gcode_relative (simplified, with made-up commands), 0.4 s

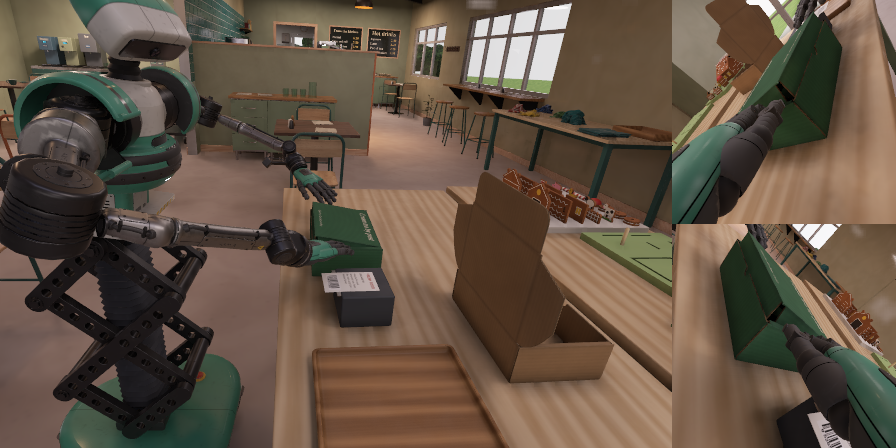R 474 -171 852, 19 21 -96, 49 82 28, 28, tips 55 104 74, 26 141 100, 5 154 102, -17 145 98, -40 122 85. L 455 290 848, 19 -21 -96, -53 80 -29, 30, tips 55 -104 74, 27 -144 97, 4 -154 102, -18 -145 97, -40 -124 84. Base. Camera 457 -936 1315, 6 92 -39, 100 -5 5

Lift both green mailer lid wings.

T1 G91 G1 X-1.1 Y25.0 Z-6.9 A0.6 B-0.4 C0.8 S28.4
T2 G91 G1 X1.1 Y-19.9 Z-4.9 A-0.2 B-0.3 C0.1 S29.1
